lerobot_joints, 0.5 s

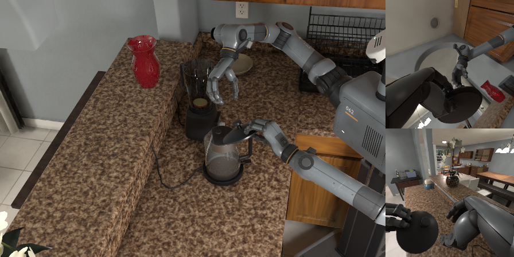R joints -16 101 41 98 -57 66 -152, 488 -296 533, 5 57 -82, 100 -7 2, 39, tips 17 19 124, 26 75 125, 6 75 125, -15 75 121. L joints 76 58 -58 112 -142 -6 -130, 484 -148 489, 31 -85 -42, -2 44 -90, 14, tips 17 -31 123, 25 -62 124, 6 -62 124, -14 -58 121. Torso joints 822. Camera 1142 713 1540, -33 -65 -69, -86 51 -7
{"right_j1.pos": -15.8, "right_j2.pos": 100.9, "right_j3.pos": 41.3, "right_j4.pos": 97.7, "right_j5.pos": -56.7, "right_j6.pos": 66.5, "right_j7.pos": -152.4, "right_grip.pos": 41, "right_thumb_x.pos": 17.2, "right_thumb_y.pos": 18.9, "right_thumb_z.pos": 123.8, "right_index_x.pos": 26.1, "right_index_y.pos": 74.7, "right_index_z.pos": 125.0, "right_middle_x.pos": 5.6, "right_middle_y.pos": 74.9, "right_middle_z.pos": 124.6, "right_ring_x.pos": -15.1, "right_ring_y.pos": 75.0, "right_ring_z.pos": 121.0, "left_j1.pos": 76.4, "left_j2.pos": 58.0, "left_j3.pos": -58.4, "left_j4.pos": 112.0, "left_j5.pos": -141.9, "left_j6.pos": -5.5, "left_j7.pos": -129.5, "left_grip.pos": 15, "left_thumb_x.pos": 16.6, "left_thumb_y.pos": -31.5, "left_thumb_z.pos": 123.1, "left_index_x.pos": 24.9, "left_index_y.pos": -62.0, "left_index_z.pos": 124.4, "left_middle_x.pos": 5.6, "left_middle_y.pos": -62.1, "left_middle_z.pos": 124.4, "left_ring_x.pos": -13.6, "left_ring_y.pos": -58.2, "left_ring_z.pos": 121.1, "t1.pos": 822.1}

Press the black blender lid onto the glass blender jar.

{"right_j1.pos": -16.7, "right_j2.pos": 115.4, "right_j3.pos": 34.7, "right_j4.pos": 92.7, "right_j5.pos": -42.3, "right_j6.pos": 64.5, "right_j7.pos": -162.0, "right_grip.pos": 41, "right_thumb_x.pos": 17.1, "right_thumb_y.pos": 18.9, "right_thumb_z.pos": 123.7, "right_index_x.pos": 26.0, "right_index_y.pos": 74.8, "right_index_z.pos": 125.0, "right_middle_x.pos": 5.6, "right_middle_y.pos": 74.6, "right_middle_z.pos": 124.6, "right_ring_x.pos": -15.4, "right_ring_y.pos": 75.1, "right_ring_z.pos": 121.0, "left_j1.pos": 79.3, "left_j2.pos": 53.4, "left_j3.pos": -60.9, "left_j4.pos": 108.5, "left_j5.pos": -143.0, "left_j6.pos": -6.7, "left_j7.pos": -128.7, "left_grip.pos": 0, "left_thumb_x.pos": 18.5, "left_thumb_y.pos": -47.2, "left_thumb_z.pos": 118.2, "left_index_x.pos": 24.0, "left_index_y.pos": -52.2, "left_index_z.pos": 121.3, "left_middle_x.pos": 5.6, "left_middle_y.pos": -57.3, "left_middle_z.pos": 122.4, "left_ring_x.pos": -13.5, "left_ring_y.pos": -56.5, "left_ring_z.pos": 120.4, "t1.pos": 822.1}
